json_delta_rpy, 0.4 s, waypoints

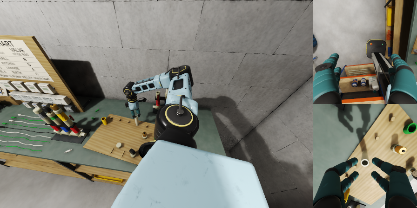R 358 -532 141, 1 0 -100, -61 79 0, 30, tips 19 -23 131, 19 23 131, -19 23 131, -19 -23 131. L 291 259 446, 0 0 -100, 0 -100 0, 112, tips 19 66 131, 19 -66 131, -19 -66 131, -19 66 131. Base. Head -74 43. Camera 74 -81 715, 20 -71 -68, -96 -27 0

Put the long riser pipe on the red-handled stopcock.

{"right": {"position": {"x": 0.8, "y": 1.4, "z": -21.6}, "rotation": {"roll": -0.1, "pitch": 0.5, "yaw": 0.0}, "grip": 0.17, "thumb": {"thumb_x": 0.0, "thumb_y": 5.0, "thumb_z": 0.0}, "index": {"index_x": 0.0, "index_y": -5.0, "index_z": 0.0}, "middle": {"middle_x": 0.0, "middle_y": -5.0, "middle_z": 0.0}, "ring": {"ring_x": 0.0, "ring_y": 5.0, "ring_z": 0.0}}, "left": {"position": {"x": 0.4, "y": 0.0, "z": -0.1}, "rotation": {"roll": 0.0, "pitch": 0.1, "yaw": 0.0}}, "head": {"pan": 0.2, "tilt": 0.0}}
